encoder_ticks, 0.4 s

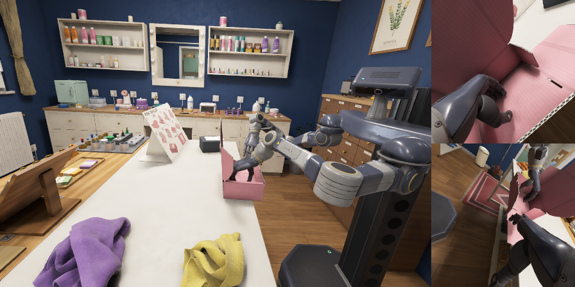R joints 64 67 -54 91 96 -101 -49, 442 -277 818, 1 0 -100, 26 96 1, 96, tips 15 -36 106, 21 130 106, 4 130 108, -13 131 105, -31 125 83. L joints 22 96 -86 92 64 -74 61, 544 10 817, 0 -1 -100, -98 22 0, 37, tips 15 -21 124, 21 -73 125, 4 -72 125, -12 -73 122, -27 -75 109. Torso joints 361. Base. Camera 667 796 1251, 0 -95 -32, -100 -1 5
2772,2813,1428,3089,3146,898,1486,96,15,-36,106,21,130,106,4,130,108,-13,131,105,-31,125,83,2297,3135,1065,3090,2771,1210,2746,37,15,-21,124,21,-73,125,4,-72,125,-12,-73,122,-27,-75,109,361,0,0,2048

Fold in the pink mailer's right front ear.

2933,2796,1369,3268,3215,909,1543,96,15,-36,106,21,130,107,4,130,108,-13,131,105,-31,126,83,2295,3128,1057,3090,2773,1211,2743,43,15,-13,125,22,-70,125,4,-72,125,-12,-73,122,-27,-75,109,360,0,0,2048
